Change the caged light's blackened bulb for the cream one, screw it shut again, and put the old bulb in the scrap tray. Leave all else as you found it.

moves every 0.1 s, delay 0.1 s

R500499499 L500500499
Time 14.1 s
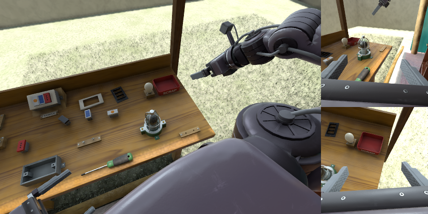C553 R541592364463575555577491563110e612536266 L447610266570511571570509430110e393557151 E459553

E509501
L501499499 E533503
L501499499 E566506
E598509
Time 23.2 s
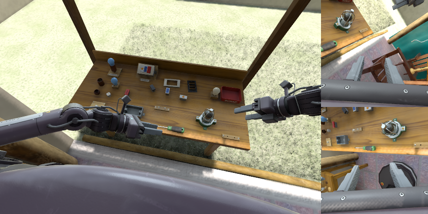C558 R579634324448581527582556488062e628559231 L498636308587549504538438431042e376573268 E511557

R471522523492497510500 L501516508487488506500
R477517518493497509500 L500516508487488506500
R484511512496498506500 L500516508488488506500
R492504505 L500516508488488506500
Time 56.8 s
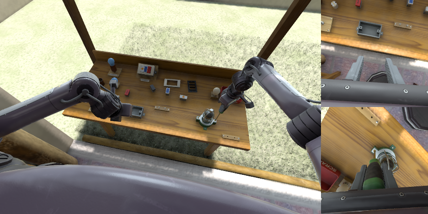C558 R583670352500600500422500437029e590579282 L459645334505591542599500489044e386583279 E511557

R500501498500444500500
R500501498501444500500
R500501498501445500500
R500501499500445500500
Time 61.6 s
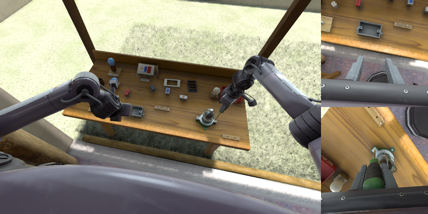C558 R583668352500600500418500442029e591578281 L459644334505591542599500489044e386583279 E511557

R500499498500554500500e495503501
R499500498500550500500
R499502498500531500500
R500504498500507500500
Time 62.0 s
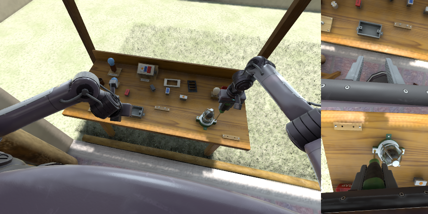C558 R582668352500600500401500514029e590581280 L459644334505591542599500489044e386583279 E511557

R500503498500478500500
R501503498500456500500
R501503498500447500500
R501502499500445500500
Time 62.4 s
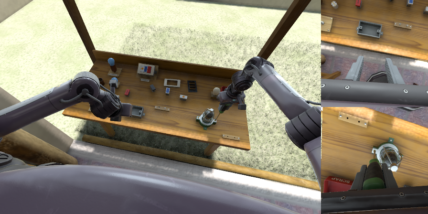C558 R583669352500600500403500474029e590580282 L459644334505591542599500489044e386583280 E511557

R501501499500444500500
R500501498500444500500
R500501498501445500500
R500501498500445500500
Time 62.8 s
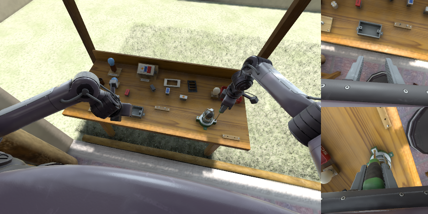C558 R583669352500600500454500411029e590577282 L459644334505591542599500489044e386583279 E511557

R500501499500445500500
R500501499500444500500e496489506
R500501498500444500500
R500501498500444500500
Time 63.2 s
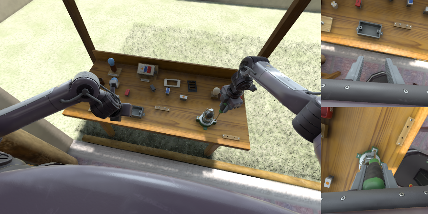C558 R583669352500600500535500406029e591573284 L459644334505591542599500489044e386583279 E511557

R500501498500445500500
R500501498500445500500
R500501498500445500500
R500501498500445500500
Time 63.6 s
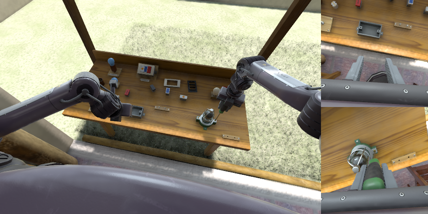C558 R582669352500600500596500472029e591569286 L459644334505591542599500489044e386583279 E511557

R500501498500445500500
R500501498500444501500
R500501498500445501500
R500501497501445500500
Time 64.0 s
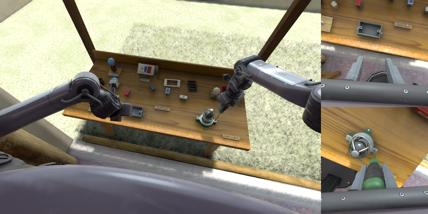C558 R582669352500600499590500543029e590565287 L459644334505591542599500489044e386583279 E511557

R500501497501445500500
R500501498500444500500
R500501498500445500500
R500501498500449500500
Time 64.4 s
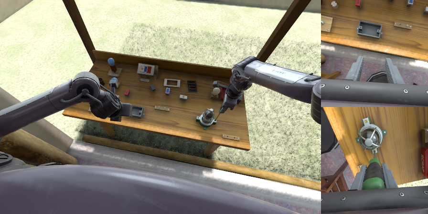C558 R582669352500600500519500598029e590559288 L459644334505591542599500489044e386583279 E511557

R500501498500468500500
R500501498500488500500
hold
hold
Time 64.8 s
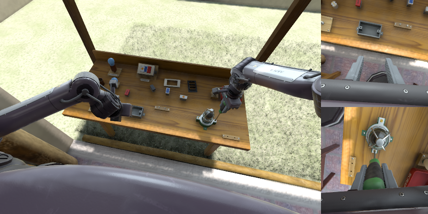C558 R582669352501600500490500600029e589557289 L459644334505591542599500489044e386583279 E511557

R501498498
R501495498500504501500
R500495499500523501500
R500497498500543500500
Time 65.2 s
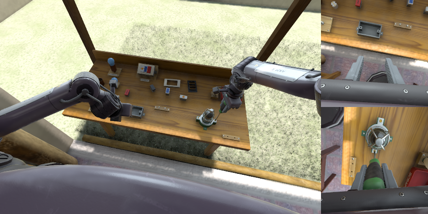C558 R582668352500600500497500600029e590557288 L459644334505591542599500489044e386583279 E511557

R500499498500553500500
R500499498501554500500
R501499498500554500500
R501499499500554500500
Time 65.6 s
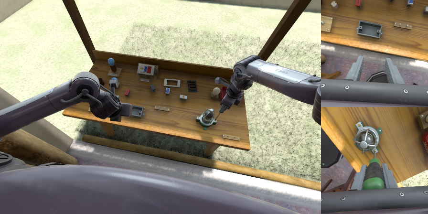C558 R582668352500600500569500572029e592561287 L459644334505591542599500489044e386583279 E511557

R500499499500554500500
R500499499500554500500
R500499498500554500500
R501499498500554500500
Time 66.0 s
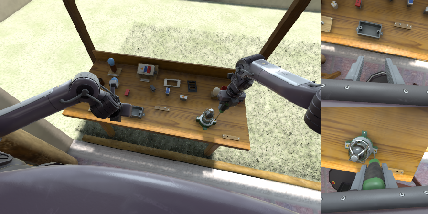C558 R582668352500600500600500497029e592566285 L459644334505591542599500489044e386583279 E511557

R501499498500554500500
R501499498500554500500
R500500498500554500500
R500499498500555500500
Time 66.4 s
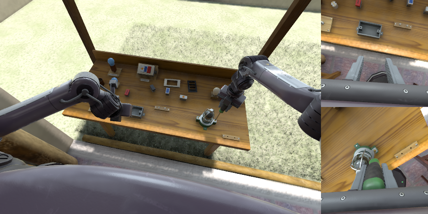C558 R582668352500600500557500418029e592572284 L459644334505591542599500489044e386583279 E511557

R500499497500554500500
R501499497500554500500
R501499498500554500500
R500499498500554500500
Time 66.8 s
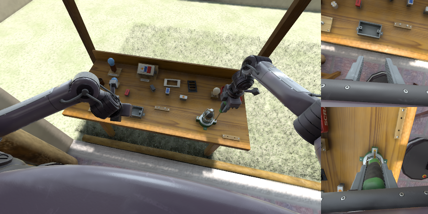C558 R583668352500600500488500401029e592574282 L459644334505591542599500489044e386583279 E511557

R499499498500554500500
R500499497500554500500e496504501
R500498497500554500500
R500498498500554500500
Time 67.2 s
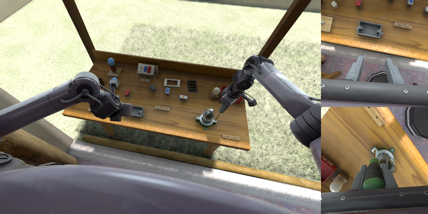C558 R583668352500600500419500442029e591577281 L459644334505591542599500489044e386583279 E511557

R500500497500554500500
R499501498501551500500
R499503498500532500500
R500503498500507500500
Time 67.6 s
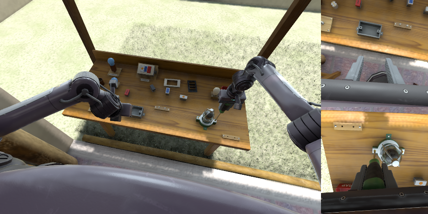C558 R582669352500600500401500517029e590581280 L459644334505591542599500489044e386583279 E511557

R500502498500479500500
R501503498500459500500
R501502498500450500500
R501501499500448500500
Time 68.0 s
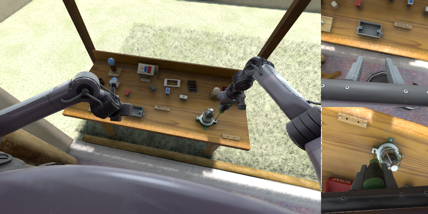C558 R583669352500600500403500477029e590580281 L459644334505591542599500489044e386583279 E511557

R500501499500448500500
R500501499500448500500
R500501498501448500500
R500501498501448500500
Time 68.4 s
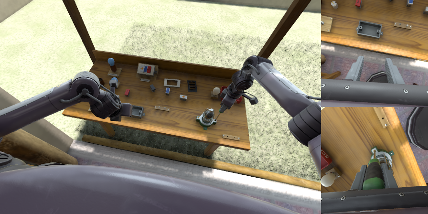C558 R583669352500600500447500415029e590577283 L459644334505591542599500489044e386583279 E511557

R500501499500447500500e496489505
R500501499500448500500
R500501499500448500500
R499501498501448500500
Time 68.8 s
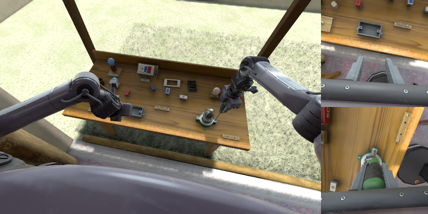C558 R583669352500600500522500403029e591573284 L459644334505591542599500489044e386583279 E511557

R499501498501448500500
R500501498500448500500
R500501499500448500500
R499501498500448500500
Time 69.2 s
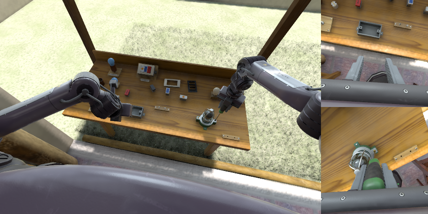C558 R582669352500600500589500455029e591569285 L459644334505591542599500489044e386583279 E511557

R499501498501448500500
R500501498501447500500
R500501498500448501500
R500501498500448500500
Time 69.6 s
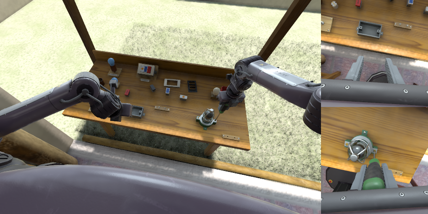C558 R582669352500600500598500522029e591566286 L459644334505591542599500489044e386583279 E511557

R499501498500448500500
R500501498500448500500
R500501498501448500500
R500501498501451500500
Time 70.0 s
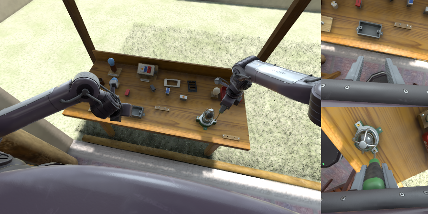C558 R582669352500600500554500584029e590562288 L459644334505591542599500489044e386583279 E511557

R500501498500469501500
hold
R500501498500498500500
hold
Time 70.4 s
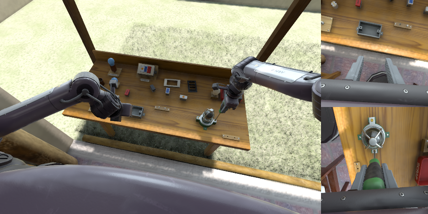C558 R582669352500600500520500598029e589559288 L459644334505591542599500489044e386583279 E511557

R501500498
R501494498
R502487496
R501485490500502500500
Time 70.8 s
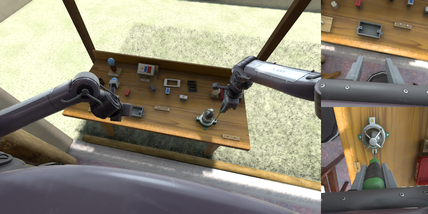C558 R582667351500600500520500598029e591557287 L459644334505591542599500489044e386583279 E511557

R498487483500504500500e513487492
R492491472500506500500e518488490
R486493466500508500500
R475494471500509501500
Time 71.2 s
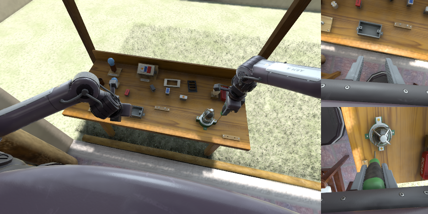C558 R580663343501600500527500596029e598552284 L459644334505591542599500489044e386583279 E511557

R465493483500509501500
R460494496500509500500
R459495507499509500500
R464495517499509500500
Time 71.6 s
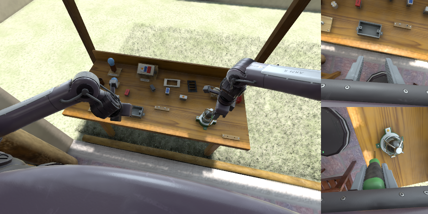C558 R562660339500600500541500591029e596552285 L459644334505591542599500489044e386583279 E511557

R472495524500509500500
R485496528501508500500
R496497529501507500500
R502498526501506500500
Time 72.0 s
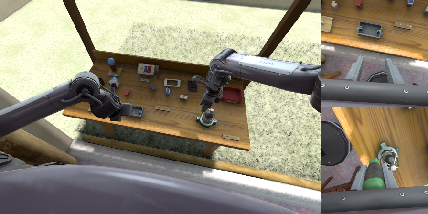C558 R555659351500600500553500585029e584554291 L459644334505591542599500489044e386583279 E511557

R503498521501505500500
R502499511500504500500
R501499502500504500500
hold
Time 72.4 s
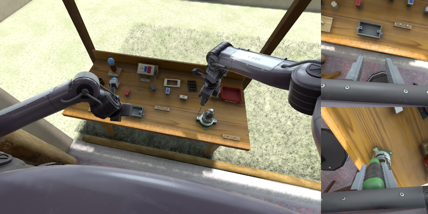C558 R555659357500600500558500582029e578556293 L459644334505591542599500489044e386583279 E511557

hold
hold
hold
R501499498
hold
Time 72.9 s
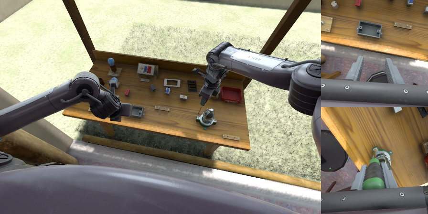C558 R555659357500600500559500581029e578556293 L459644334505591542599500489044e386583279 E511557

R502503498500501500500
R504510497
R505516496
R506517497
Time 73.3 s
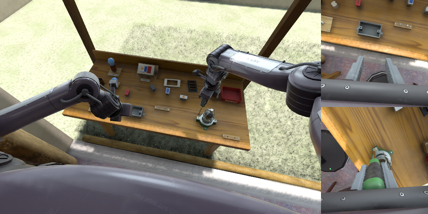C558 R556662357500600500560500580029e578558293 L459644334505591542599500489044e386583279 E511557

R505515498
R503511498
R501508497
R501507498
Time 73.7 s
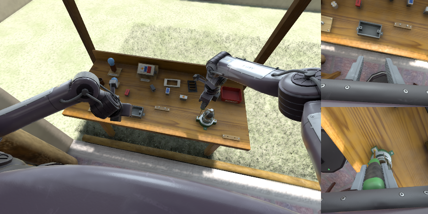C558 R557668357500600500560500580029e576562293 L459644334505591542599500489044e386583279 E511557

R501505498
hold
hold
R501503498
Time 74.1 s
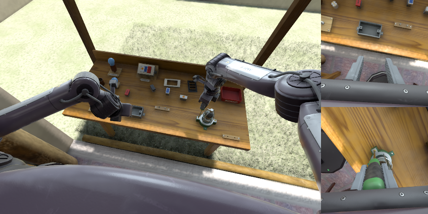C558 R558669357500600500560500580029e575563294 L459644334505591542599500489044e386583279 E511557

hold
R501503497500489500500
R501503497501471500500
R501503497500459500500
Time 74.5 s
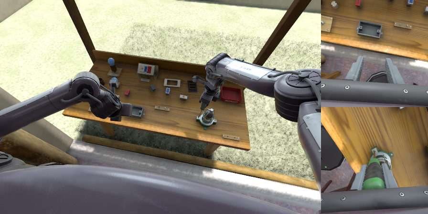C558 R558670357500600500549500587029e574563294 L459644334505591542599500489044e386583279 E511557

R501502498500454500500e493498502
R501502498500453500500
R501502497500454500500
R501502497501464499500
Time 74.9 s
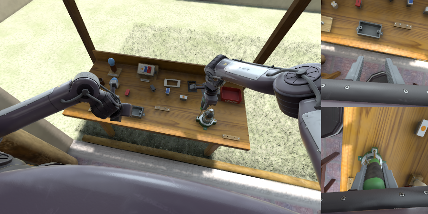C558 R558670357500600500475500597029e573559295 L459645334505591542599500489044e386583279 E511557

R501502497500483499500
R501502498500495500500
hold
hold
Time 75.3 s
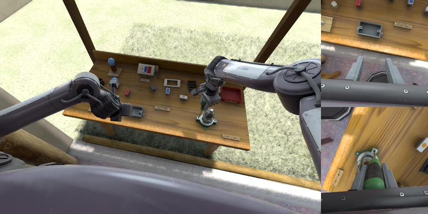C558 R558670357500600500460500592029e573558295 L459645334505591542599500489044e386583279 E511557

R501499498
R501496498500504500500
R501496498500523500500
R500497498500544500500
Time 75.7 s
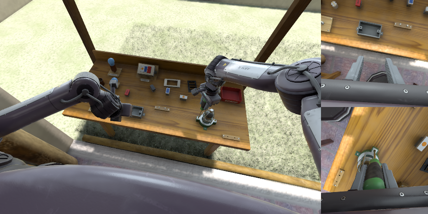C558 R558669357500600500467500594029e573557295 L459645334505591542599500489044e386583279 E511557

R501498497500553500500
R501499498500554500500
R501499498501554500500
R500499498500554500500
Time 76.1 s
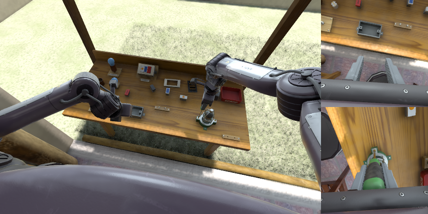C558 R558669357500600500553500585029e576563293 L459644334505591542599500489044e386583279 E511557

R501499498500554500500
R501499498500554500500
R501499498500554500500
R501499498500554500500
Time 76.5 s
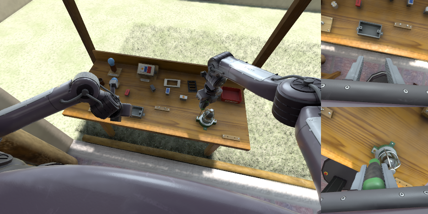C558 R558669357500600500596500528029e576567292 L459645334505591542599500489044e386583279 E511557

R501499498500554500500
R501499497500554500500
R501499497500554500500
R501499498501554500500
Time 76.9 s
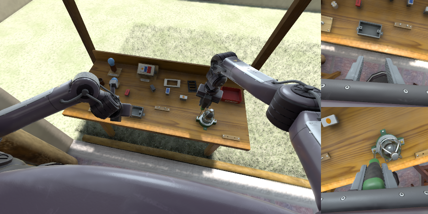C558 R558669357500600500585500448029e576571291 L459645334505591542599500489044e386583279 E511557

R501499498500554500500
R500499497500554500500
R500499497500554500500
R501499498500554500500
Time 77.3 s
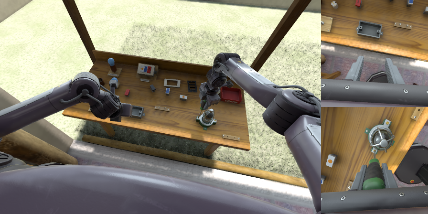C558 R558669357500600500509500400029e576576289 L459645334505591542599500489044e386583279 E511557

R501499497500554500500
R500498497500554500500
R501498497500554500500
R500499497500554500500
